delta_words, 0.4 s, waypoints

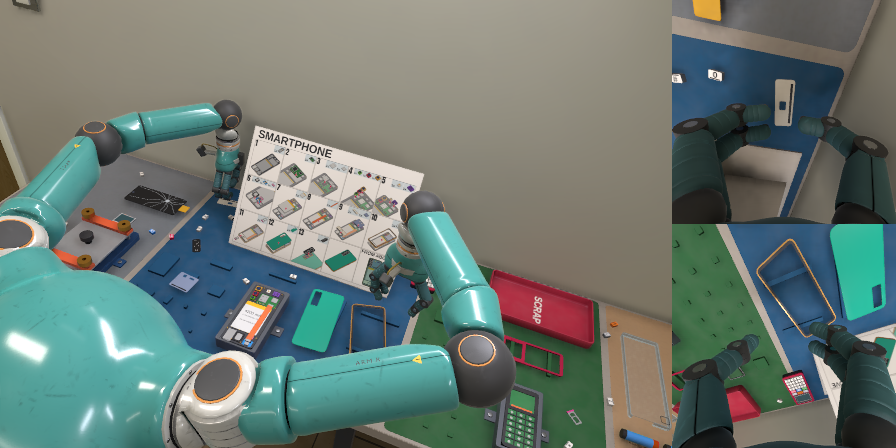R 193 753 660, -1 100 2, -79 -2 61, 56, tips 0 -37 145, 12 36 147, -12 36 147. L -214 842 1090, -2 100 0, 23 1 97, 26, tips 0 23 129, 12 -21 130, -12 -21 130. Base. Camera 881, 6 65 76, 100 -9 0

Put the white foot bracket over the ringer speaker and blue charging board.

R right 0 open 1t500500500i500500500m500500500 L left 1 down 41 near 1 tipaway 0 close 2t500499500i500501501m500500501
